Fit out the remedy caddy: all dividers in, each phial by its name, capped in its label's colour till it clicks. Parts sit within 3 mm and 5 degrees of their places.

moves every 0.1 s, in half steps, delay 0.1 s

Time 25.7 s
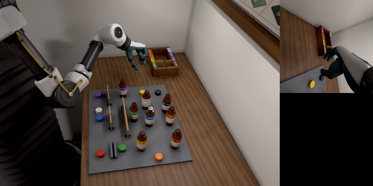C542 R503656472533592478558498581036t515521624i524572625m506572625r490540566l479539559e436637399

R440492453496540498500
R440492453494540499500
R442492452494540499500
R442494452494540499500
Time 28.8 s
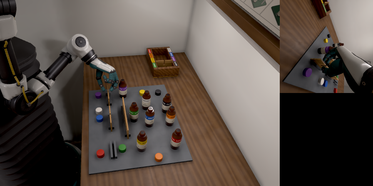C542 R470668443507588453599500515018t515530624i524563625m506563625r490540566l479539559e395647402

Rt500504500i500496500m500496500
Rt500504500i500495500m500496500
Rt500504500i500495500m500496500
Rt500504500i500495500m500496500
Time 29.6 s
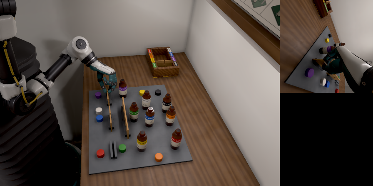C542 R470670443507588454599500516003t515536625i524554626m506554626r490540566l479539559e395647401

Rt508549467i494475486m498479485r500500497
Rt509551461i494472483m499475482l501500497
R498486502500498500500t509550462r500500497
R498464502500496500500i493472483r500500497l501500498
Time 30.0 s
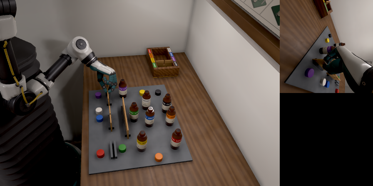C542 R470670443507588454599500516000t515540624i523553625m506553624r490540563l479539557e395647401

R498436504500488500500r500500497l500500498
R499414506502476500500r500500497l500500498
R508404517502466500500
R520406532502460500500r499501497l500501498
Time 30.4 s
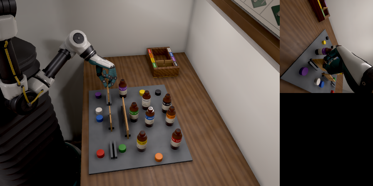C542 R470660443511589455597500524000t515540623i524553625m506553624r491540560l479539554e396647402

R537420554500458500500
R548440569500458500500
R558460582502458500500t509549463r500501499l500501499
R560476585502460500500
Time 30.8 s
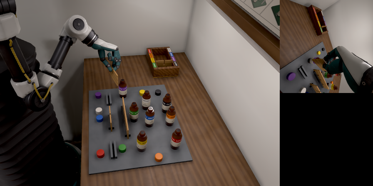C542 R477644452523589460587499549000t515540623i524553625m506553624r490541557l479540552e408647408

R560486585502460502500
R560494585504458502500r500501499l500501499
R560500585504458500500
R562506585504458500500
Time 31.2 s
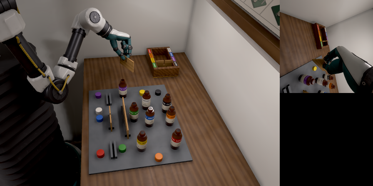C542 R490641469532590469570500571000t515540623i524553625m506553624r490542556l478542551e423644414

R563510587504458502500
R562510585504458502500
R560510583502458502500
R560510583502458500500
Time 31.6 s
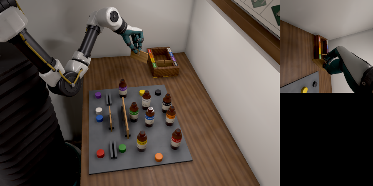C542 R503643486538590480547499588000t515540623i524553625m506553624r490542556l478542551e435639419

R562512585504458502500
R562512585504460502500
R564512583504458502500
R564512585502458502500
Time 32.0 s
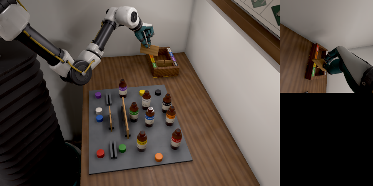C542 R515646503541591492521499598000t515540623i524553625m506553624r490542556l478542551e444632429

R560518580502460502500
R553528572502462502500
R536536552502468500500
R520536532502476500500
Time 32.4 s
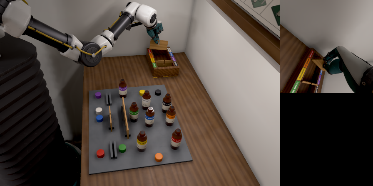C542 R528650519540592504494498600000t515540623i524553625m506553624r490542556l478542551e452620444

R506528513502486500500
hold
hold
hold
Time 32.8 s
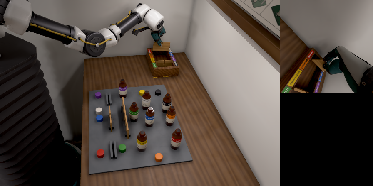C542 R531655524539592510483497598000t515540623i524553625m506553624r490542556l478542551e455614449

R496498498
hold
hold
R496496496
R494496497t508549464m498475482r500501500
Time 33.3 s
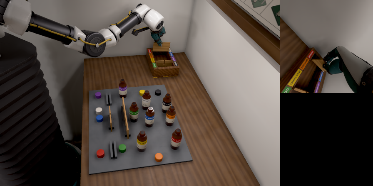C542 R531656524539592510483497598000t515540623i524553625m506553624r490542556l478542551e455614449

hold
R496494498
hold
hold
R498498498
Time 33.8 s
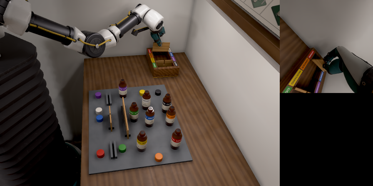C542 R531655523539592510483497598000t515540623i524553625m506553624r490543556l478542551e454615448

R500500498500500502500
R500500498
R498498498
R496500498
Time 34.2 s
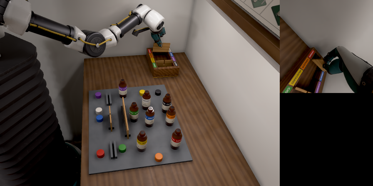C542 R531656523538592510483497598000t515540623i524553625m506553624r490543556l478542551e455614449

R496502498
R498504500
R498504500
R498502500
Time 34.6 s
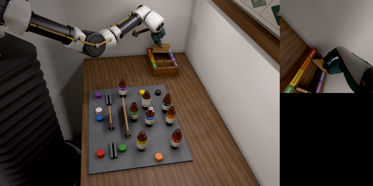C542 R531657523538592510483497598000t515540623i524553625m506553624r490543556l478542551e455614449

R496500498500500498500
R494500499501500494500
R492502499501500492500
R490506497503500490500
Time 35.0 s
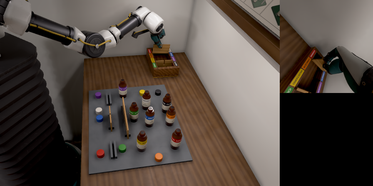C542 R531658523540591510483497598000t515540623i524553625m506553624r490543556l478542551e454615448

R490508497501500490500
hold
hold
hold
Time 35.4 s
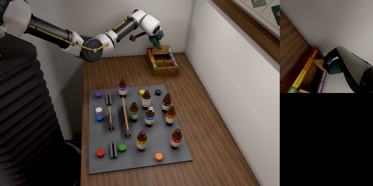C542 R530660523545589511483497598000t515540623i524553625m506553624r490543556l478542551e452619446

hold
hold
R498494498
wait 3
R498508498
R498520498
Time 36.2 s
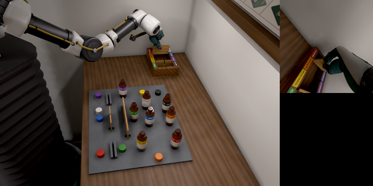C542 R530660523545589511483497598000t515540623i524553625m506553624r490543556l478542551e452619446

R498530500
R498530500
R496524498
R498516498t507548465
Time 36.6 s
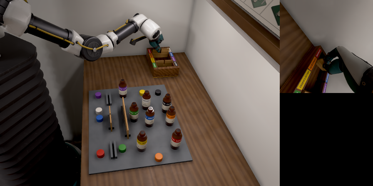C542 R530666523545589511483497598000t515540623i524553625m506553624r490543556l478542551e452618447

R498512498
R498508498
R496504498
hold
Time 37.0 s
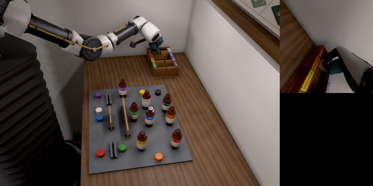C542 R530669523545589511483497598000t515540623i524553625m506553624r490543556l478542551e451618448

hold
R498496498t505539477i494479489m498480487
R498494498t501515494i498492497m499493496
Rt500499500i499501500m500501500
R498492498t500497500i500503500m500503500
R498484498t500496500i500504500m500504500
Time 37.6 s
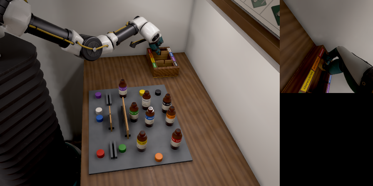C542 R530669523545589511483497598002t515538624i524555626m506555625r490543556l478542551e451618448

R496472498t500483500i501517499m500517500r500498504l501498502
R494454497500506500500i499518499r500499504l500499503
R489442491500514498500t500489500i499512499m500511500r500498507l501498505
R481438476500526498500i499503500m500503500l500499503
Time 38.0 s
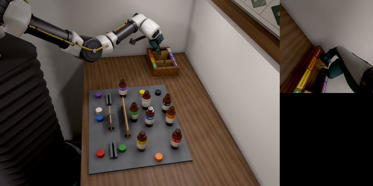C542 R530663523545589509485497599033t515523624i524572625m506571625r490541560l478541553e451619447

R471440459500534500500r499500503l501498503
R466446452500536500500r500500502l501499503
R468454453500532500500r500500502
R476466465498524500500l500500502
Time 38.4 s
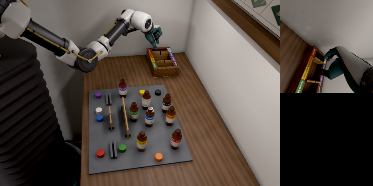C542 R525652514547588500506497600036t515521624i523572625m506572625r490540565l479539558e447626440

R483476476498516500500r500500501
R491486489500508500500
R494494497
hold
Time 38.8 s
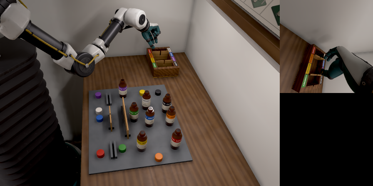C542 R523649510546589495516497599036t515521624i523572625m506572625r490540566l479539559e445630436

hold
B500500499
B500497489
B499493472
B497489455
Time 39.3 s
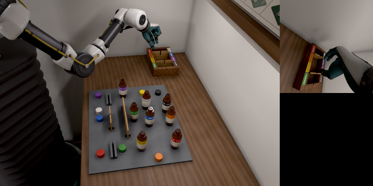C542 R524649507546589494518497598036t515521624i523572625m506572625r490540566l479539559e445630435

R501498494500500500500 B496486443
B497485439
B497487446
B498490460
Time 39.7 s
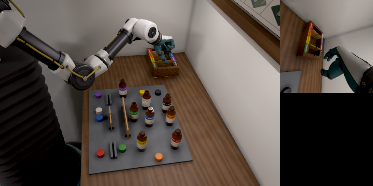C542 R538649475544589487533497594036t515521624i523572625m506572625r490540566l479539559e448630418

B499495480
hold
hold
hold
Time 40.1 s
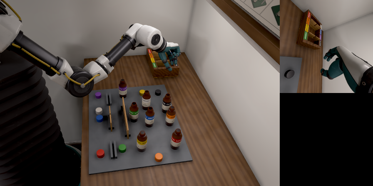C542 R541649465544589485538497592036t515521624i523572625m506572625r490540566l479539559e448630410

hold
hold
R499496496
hold
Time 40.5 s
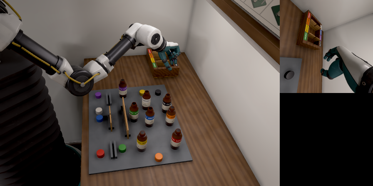C542 R541649465544589484538497592036t515521624i523572625m506572625r490540566l479539559e448630410

hold
hold
hold
R480496486500508500500
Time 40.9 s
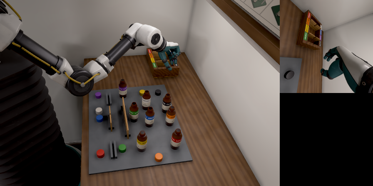C542 R541649465544589484538497592036t515521624i523572625m506572625r490540566l479539559e448630410

R462498471500516500500
R441500453500524500500
R426500442500532500500
R416502433498538501500
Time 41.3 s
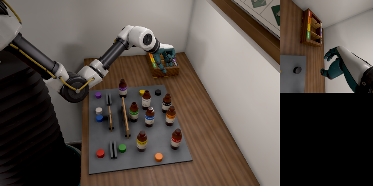C542 R533649458542589480549497587036t515521624i523572625m506572625r490540566l479539559e444633406

R413502429498540501500
R410502428498540501500
R411502430498540501500
R410502428498540501500
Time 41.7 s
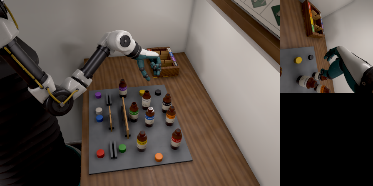C542 R516650444535589469570497572036t515521624i523572625m506572625r490540566l479539559e431640396

R410502428498540501500
R412502428497540503500
R412504428497542503500
R412504428497542503500
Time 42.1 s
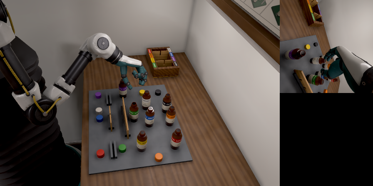C542 R499651429525589461586498551036t515521624i523572625m506572625r490540566l479539559e418645389

R413504429498540501500
R419502434498538501500
R427502439498534501500
R443502455499526503500
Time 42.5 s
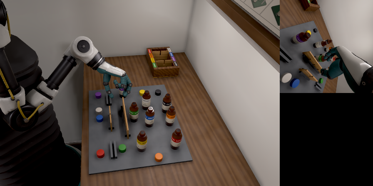C542 R482652415513589456596499526036t515521624i523572625m506572625r490540566l479539559e403646384

R462502471499518503500
R481500488
hold
hold
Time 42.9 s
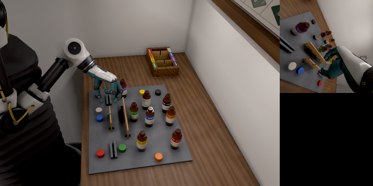C542 R475652409508589454599499516036t515521624i523572625m506572625r490540566l479539559e396646381

hold
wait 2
R499498504
hold
hold
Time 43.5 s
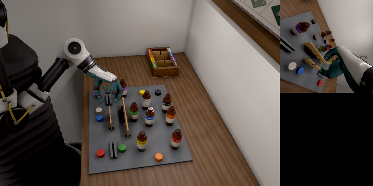C542 R475652410508588454599500516036t515521624i523572625m506572625r490540566l479539559e396646381

R501498504
hold
hold
R499516503t500504500i500496500m500495500
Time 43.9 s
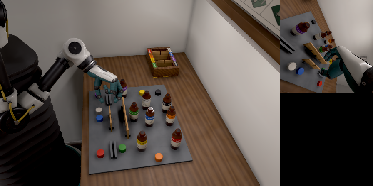C542 R476652410508588454599500516036t515521624i523572625m506572625r490540566l479539559e396646382

R499534503
R499552503i500496500m500495500
R499558503t500503500i500496500m500495500
R499556503i500496500m500495500
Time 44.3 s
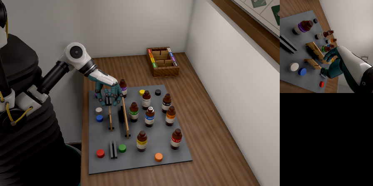C542 R476658410508588454599500516028t515525624i523568625m506567625r490540566l479539559e394645380

R499548503t500503500i500496500m500495500
R499534503t500503500i500496500m500495500
R499524503t500503500i500496500m500495500
R499510503t499503500i500496500m500495500
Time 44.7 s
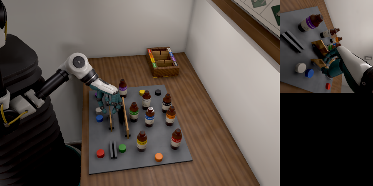C542 R476668410508588454599500516019t516528624i523563625m506561625r490540566l479539559e390644378

Rt499504500i500496500m500495500
Ri500496500m500495500
Rt500504500i500496500m500495500
Rt500504500i500496500m500496500
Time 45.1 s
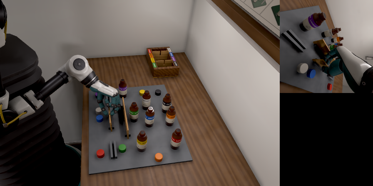C542 R476670410508588454599500516009t515532624i523558625m506555625r490540566l479539559e389644378

Rt500504500i500495500
Rt500499500i500495500m500500499
Rt501510497i499496498m500494497
Rt504531486i497487493m498484491r500500498l500501498
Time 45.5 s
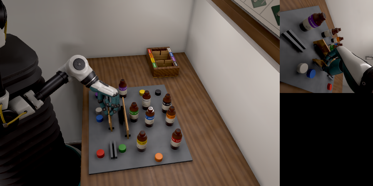C542 R476670410508588454599500516003t515534624i524553626m506552626r490540566l479539559e389644378

Rt508547470i495478487m497476484r500500497l501500497
Rt509550464i494476485m496474481r500500497l501501497
R499486503t509550464i494475486m496473481r500500497l501501497
R499464503498498501500i494475485r500500497
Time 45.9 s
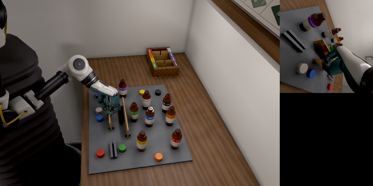C542 R476670410508588454599500516000t515538623i523551624m507551625r490540563l479539556e389644378

R503434508500488500500m497472480r500500497l500500498
R507410521500476500500r500500497l500500498
R519404542502466499500
R530414566503460501500m497473480r500501497l500501498
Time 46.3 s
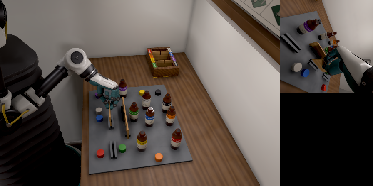C542 R477659411512588455597499524000t515538623i523552625m506550625r490540560l479540553e393645378

R543432584503458501500
R551452599502458499500
R555470604502460499500r499501499l500501499
R556482607502458499500
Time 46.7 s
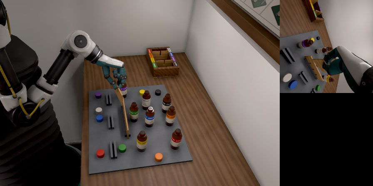C542 R485646426523589461587499549000t515538623i523552625m506550625r490541557l479541551e404647392

R555490606503458501500
R555494606503458501500
R555496606504458501500
R555498606504458501500
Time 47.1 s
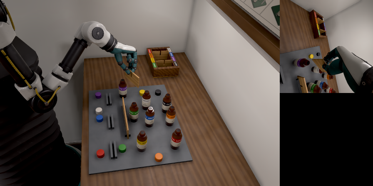C542 R496643447532590470570499572000t515538623i523552625m506550625r490542556l478542551e415645406

R557498605503458501500
R557498605503458501500
R556498603504460501500t508548465r500501499
R555498604504460501500
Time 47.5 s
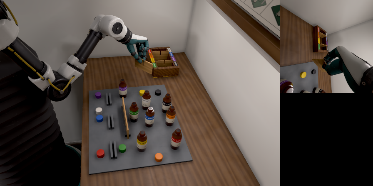C542 R508643468538590481547499588000t515538623i523552625m506550625r490542556l478542551e426641417

R556498601503458501500
R556498603503458501500
R556502601503460501500
R552508598503460501500
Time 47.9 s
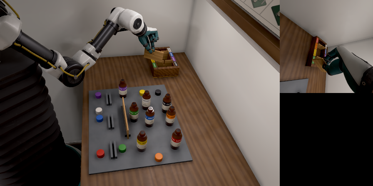C542 R519643489541591493521498598000t515538623i523552625m506550625r490543556l478542551e438631428

R547518587503464501500
R540530570503468501500
R534542558503470501500
R519544536503476501500
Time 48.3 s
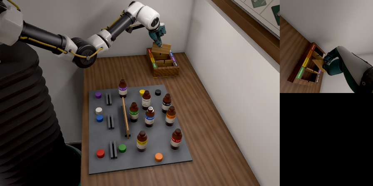C542 R530647507540592504496497600000t515538623i523552625m506550625r490543556l478542551e449617439

R509542518501482502500
R501530502500490500500
hold
hold
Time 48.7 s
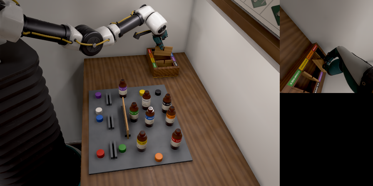C542 R533655513538592510482497598000t515538623i523552625m506550625r490543556l478542551e454608443

hold
hold
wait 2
R495496498
Rt507548465i494476485m497472479
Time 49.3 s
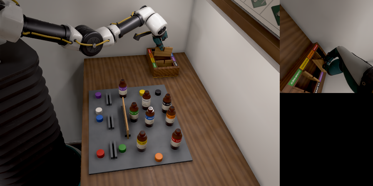C542 R533655512538592510482497598000t515538623i523552625m506550625r490543556l478542551e454608443

hold
hold
R496498499499496498500
R496498499499492498500
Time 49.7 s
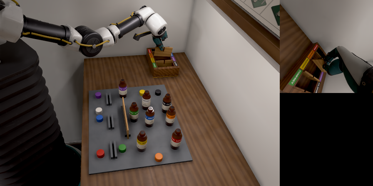C542 R532655512538592510482497598000t515538623i523552624m506550625r490543556l478542551e453609442

R496500501497490497500
R496498501497492497500
hold
hold
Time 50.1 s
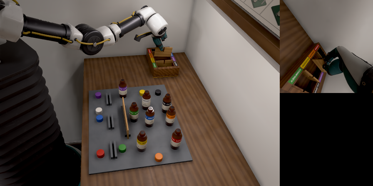C542 R532656512539591511476499597000t515538623i523552624m506550625r490543556l478542551e454607443

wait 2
R496498499
hold
R496500499
R497502499
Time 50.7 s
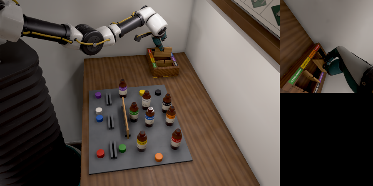C542 R532656512539591511476499597000t515538623i523552624m506550625r490543556l478542551e454607443

R497504499
R498504501
R498502501
R497500499501500497500
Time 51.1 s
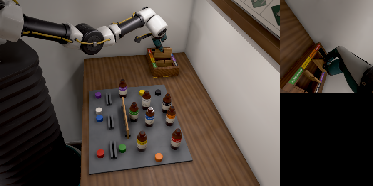C542 R532658512539591511476499597000t515538623i523552624m506550625r490543556l478542551e454607443

R495500498502500495500
R493504498502500493500
R491506499501500491500
R489508500500500489500
